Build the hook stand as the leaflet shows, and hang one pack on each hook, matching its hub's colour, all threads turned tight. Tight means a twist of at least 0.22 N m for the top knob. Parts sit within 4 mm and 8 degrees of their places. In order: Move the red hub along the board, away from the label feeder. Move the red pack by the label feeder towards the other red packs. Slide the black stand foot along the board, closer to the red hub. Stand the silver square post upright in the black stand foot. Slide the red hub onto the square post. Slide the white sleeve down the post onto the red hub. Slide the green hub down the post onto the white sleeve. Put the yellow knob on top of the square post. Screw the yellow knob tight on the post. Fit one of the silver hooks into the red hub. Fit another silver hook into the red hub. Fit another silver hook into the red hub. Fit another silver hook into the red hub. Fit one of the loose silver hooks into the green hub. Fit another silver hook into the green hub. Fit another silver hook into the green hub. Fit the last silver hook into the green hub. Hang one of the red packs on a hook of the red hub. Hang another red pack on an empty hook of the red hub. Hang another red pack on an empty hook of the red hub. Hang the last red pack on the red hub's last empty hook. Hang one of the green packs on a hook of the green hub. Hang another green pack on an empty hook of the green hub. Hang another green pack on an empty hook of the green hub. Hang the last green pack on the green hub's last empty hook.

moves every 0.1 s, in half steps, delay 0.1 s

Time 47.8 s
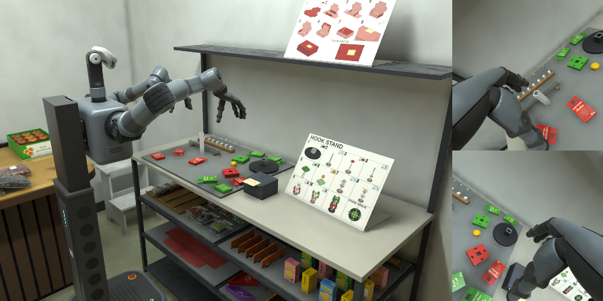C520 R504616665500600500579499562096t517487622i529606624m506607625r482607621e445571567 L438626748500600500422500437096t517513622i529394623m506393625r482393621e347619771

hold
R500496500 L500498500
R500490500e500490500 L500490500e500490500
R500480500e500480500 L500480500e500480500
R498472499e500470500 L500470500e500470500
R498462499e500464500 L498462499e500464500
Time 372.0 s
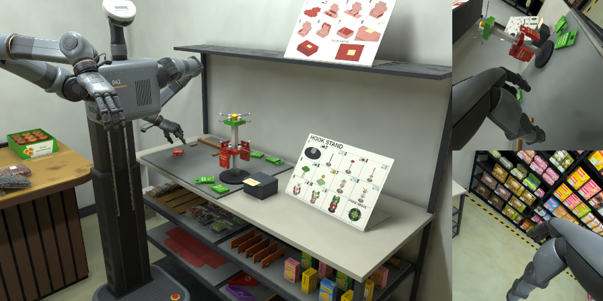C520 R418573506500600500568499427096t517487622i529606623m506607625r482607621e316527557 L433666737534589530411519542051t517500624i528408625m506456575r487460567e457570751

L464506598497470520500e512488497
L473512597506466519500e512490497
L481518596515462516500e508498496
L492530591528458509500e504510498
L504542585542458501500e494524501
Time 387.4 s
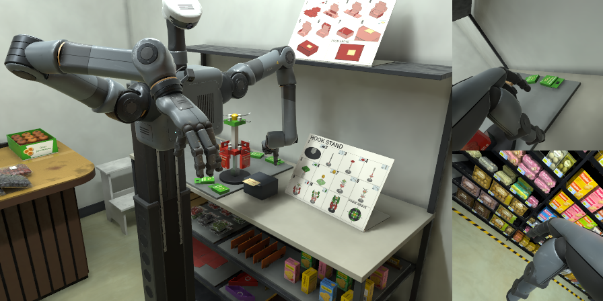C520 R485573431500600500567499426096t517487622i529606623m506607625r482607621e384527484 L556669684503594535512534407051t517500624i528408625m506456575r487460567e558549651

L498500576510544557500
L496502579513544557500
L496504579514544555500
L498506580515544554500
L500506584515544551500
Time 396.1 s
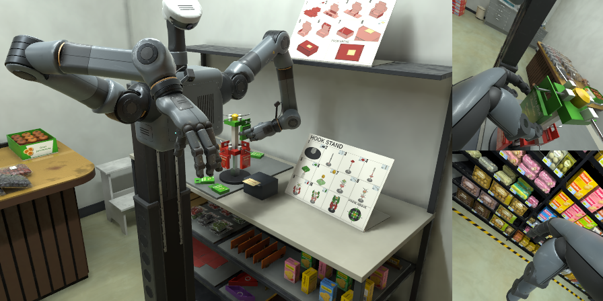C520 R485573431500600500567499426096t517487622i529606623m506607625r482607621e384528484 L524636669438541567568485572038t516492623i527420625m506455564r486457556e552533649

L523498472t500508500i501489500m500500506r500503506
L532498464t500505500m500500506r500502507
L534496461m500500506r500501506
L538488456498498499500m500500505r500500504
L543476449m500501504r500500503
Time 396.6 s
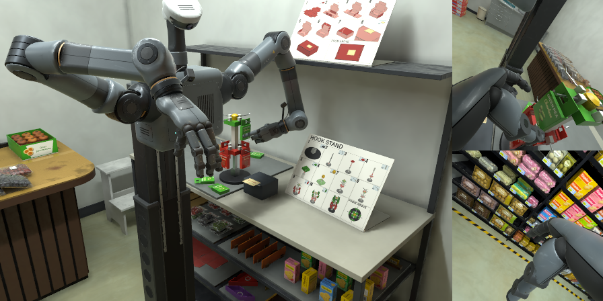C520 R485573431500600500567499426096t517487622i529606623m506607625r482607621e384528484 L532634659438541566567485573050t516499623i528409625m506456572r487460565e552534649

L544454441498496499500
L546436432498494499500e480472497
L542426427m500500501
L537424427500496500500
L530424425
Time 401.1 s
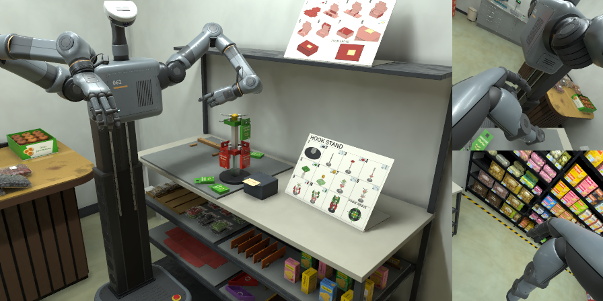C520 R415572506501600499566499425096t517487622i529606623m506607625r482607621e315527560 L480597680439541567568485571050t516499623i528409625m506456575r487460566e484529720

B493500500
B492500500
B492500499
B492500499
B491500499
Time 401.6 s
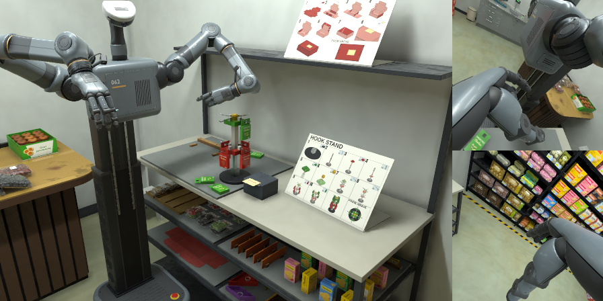C520 R412573508500600500566499425096t517487622i529606623m506607625r482607621e312528563 L478597683439541567568485571050t516499623i528409625m506456575r487460566e482529723

B490500500
B489500500
B489500500
B490500500
B490500500
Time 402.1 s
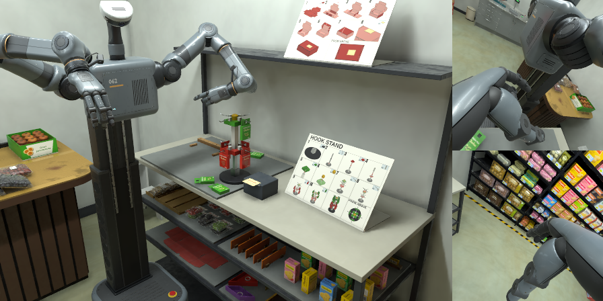C520 R409573513500600500566499425096t517487622i529606623m506607625r482607621e308528567 L474597687439541567568485571050t516499623i528409625m506456575r487460566e478529727

B489500500
B489500499
B489500499
B489500499
B490500500
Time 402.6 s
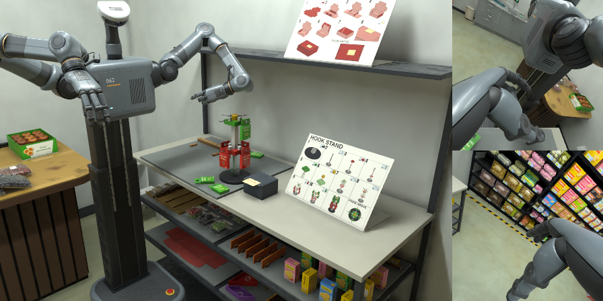C520 R404573517500600500565499424096t517487622i529606623m506607625r482607621e304528572 L470598691439541568569485571050t516499623i528409625m506456575r487460566e474529731

B491500500
B491500500
B491500500
B491500500
B492500500
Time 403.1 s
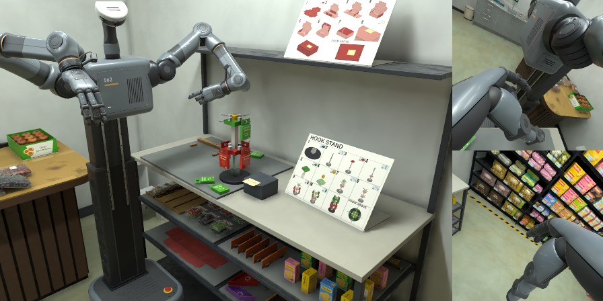C520 R401573520500600500565499424096t517487622i529606623m506607625r482607621e301528575 L467598694439541568569485571050t516499623i528409625m506456575r487460566e471529735

B493500500
B494500500
B495500500
B496500500
B497500500
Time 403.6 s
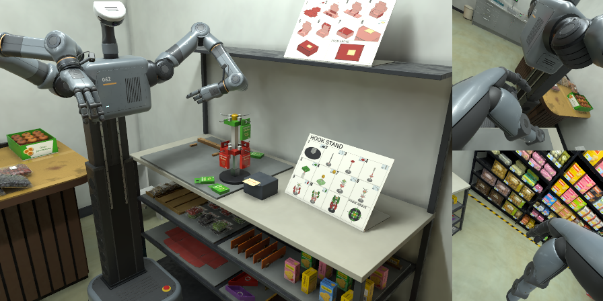C520 R399573523500600499565499424096t517487622i529606623m506607625r482607621e299528577 L465597697439541568569485571050t516499623i528409625m506456575r487460566e469529737

B497500500
hold
hold
hold
hold
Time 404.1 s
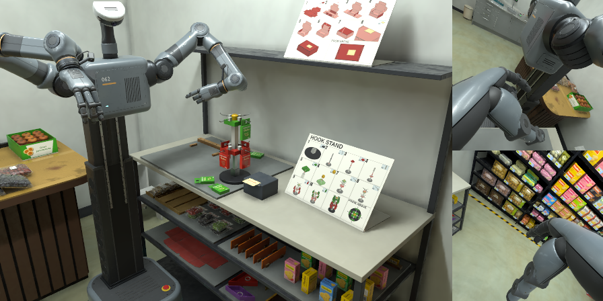C520 R398573524501600499565499424096t517487622i529606623m506607625r482607621e298528578 L464597698439541568569485571050t516499623i528409625m506456575r487460566e468529738

hold
hold
hold
hold
hold
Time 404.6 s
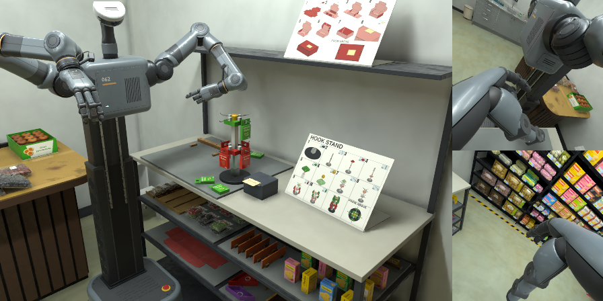C520 R398573524500600500565499424096t517487622i529606623m506607625r482607621e298528578 L464597697439541568569485571050t516499623i528409625m506456575r487460566e468529738

hold
hold
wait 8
L488520496491492488500i500499500
L476544489483484475500
L464560471480476470500
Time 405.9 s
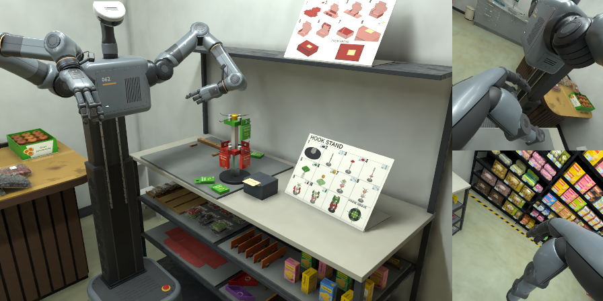C520 R399573523500600500565499424096t517487622i529606623m506607625r482607621e298527578 L463601696439548563565484574050t516499623i528409625m506456575r487460566e465526738

L460566450480470470500
L465562429481468476500
L476556415482466481500
L486546405481466486500
L495536399481466488500
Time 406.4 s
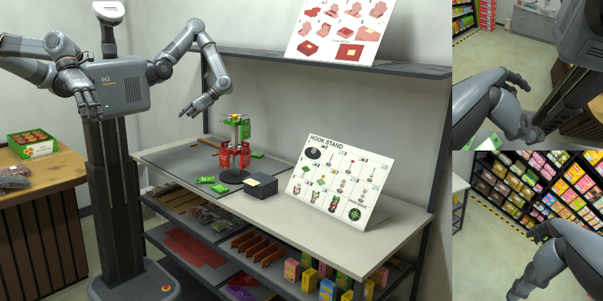C520 R398573523501600500565499424096t517487622i529606623m506607625r482607621e298528578 L454618679438570537538486591050t516499623i528408625m506456575r487460566e465526739

L502528397481466488500
L508522396480464490500
L513516395482464491500
L523514395482464491500
L532512397482462491500
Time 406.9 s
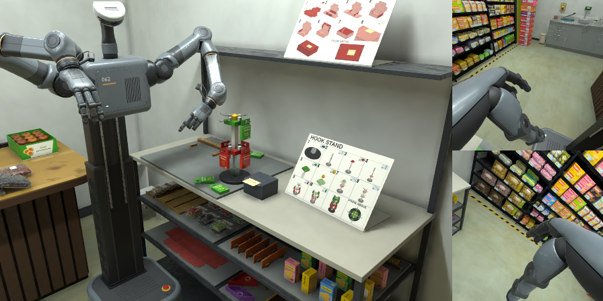C520 R398573523501600499565499424096t517487622i529606623m506607625r482607621e298528578 L457625650439579505507500600050t516499623i528408625m506456575r487460566e473538739

L540512400482458494500
L548510401482456494500
L551508408483456492500
L542508434488464493500
L528510459495476496500
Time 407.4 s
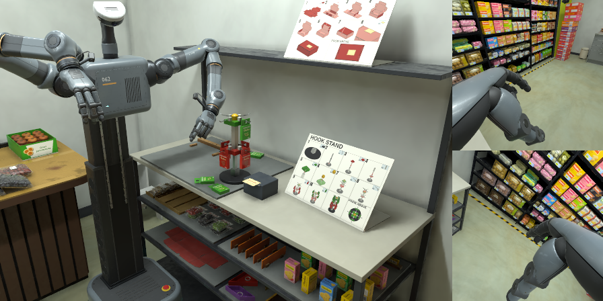C520 R399573523500600500565499424096t517487622i529606623m506607625r482607621e298528578 L469628624448580471471515594050t516499623i528408625m506456575r487460566e481551737

L524508471497482498500
L525504473494482498500
L527506477496480499500
L528506476496480499500
L542514467495468496500
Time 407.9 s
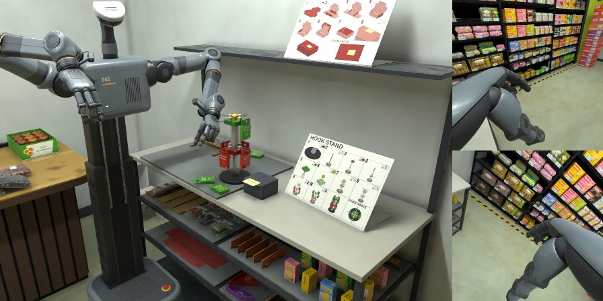C520 R398573523500600500565499424096t517487622i529606623m506607625r482607621e298528578 L475630617455580460455518587050t516499623i528408625m506456575r487460566e481565740

L567528457492448497500
L581542468496432499500
L580556487499426502500
L567566510502426504500e389672475
L554574528504426508500e382640467
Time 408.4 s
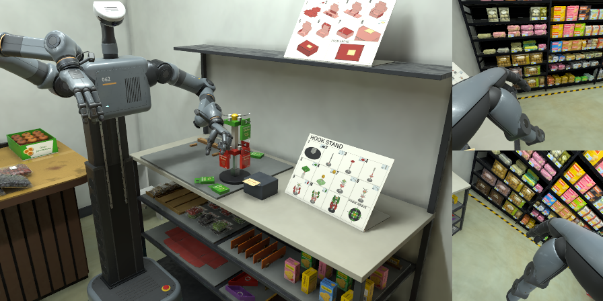C520 R399573523500600500565499424096t517487622i529606623m506607625r482607621e298528578 L495641610483579441417520552050t516499623i528408625m506456575r487460566e463611739

L537578545507426510500e391602466
L521582556512428511500e401574466
L506584562512432514500e411556469
L493582567514434515500e421544469
L481578568517436518500e429534467
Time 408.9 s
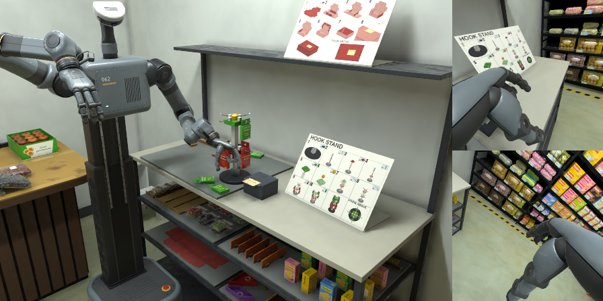C520 R398573523500600500565499424096t517487622i529606623m506607625r482607621e298528578 L503663625512584447401508490050t516499623i528408625m506456575r487460566e437631731

L474574568518438519500e439528462
L468572563520438520500e446528455
L464568558522438524500e456526445
L470550540520450523500
L482532521517464518500
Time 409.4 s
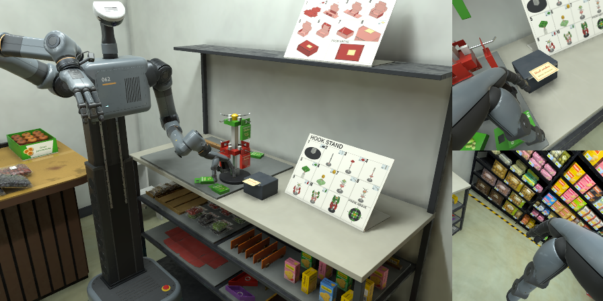C520 R398573523500600499565499424096t517487622i529606623m506607625r482607621e298527578 L496682644518594473422497438050t516499623i528408625m506456575r487460566e424637719

L491516506510480510500
L497504500505492504500
hold
hold
hold
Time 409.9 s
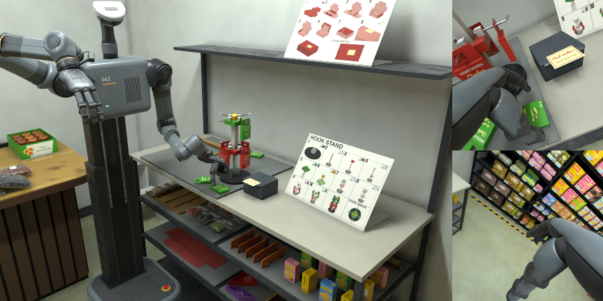C520 R399573523500600500565499424096t517487622i529606623m506607625r482607621e298527578 L494685647515597481431497428050t516499623i528408625m506456575r487460566e423638715

hold
L500500497
L501500496
hold
hold
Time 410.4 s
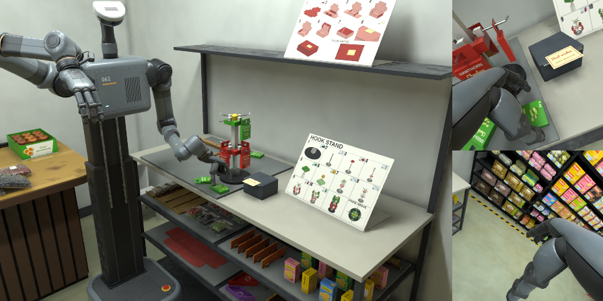C520 R399573523500600500565499424096t517487622i529606623m506607625r482607621e298527578 L494685646515597481431497428050t516499623i528408625m506456575r487460566e424638714

L503516500500498500500t500498500i500501500
L506532499502494501500t500494500i499505500
L506538499
L504538498t500495500i499505500
L501534498500498500500t500495500i499505500e512500501
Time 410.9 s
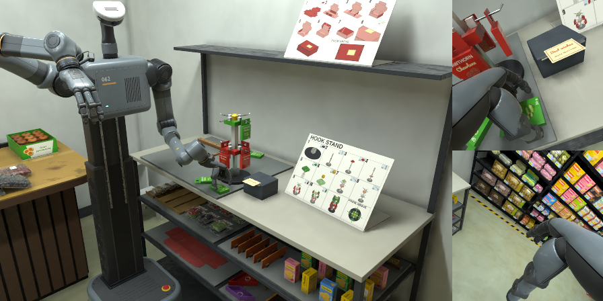C520 R399573523500600500565499424096t517487622i529606623m506607625r482607621e298527578 L495693646515597482433497426043t516494623i527413625m506456575r487460566e424639712

L500528500t500495500e515500506
Li499505500e511500506
L499504502t500497500i499505500
L497502500499500502500t500497500
Li499505500
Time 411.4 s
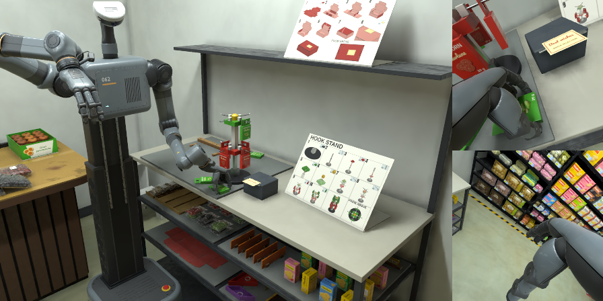C520 R399573523500600500565499424096t517487622i529606623m506607625r482607621e298528578 L495696646516597482434497425035t517488623i527418625m506456575r487460566e426639713

Lt500497500
Lt501500500i500501500
L500500500t501496500i500505500m500500499r500500499
L500486500t501492500i500509499m500500497r500500497
L500468500t500490500i499511499
L500458500500500500500t500489499i499511499m500500497r500500497
L496454499502502494500t501489499m500500497r500500497
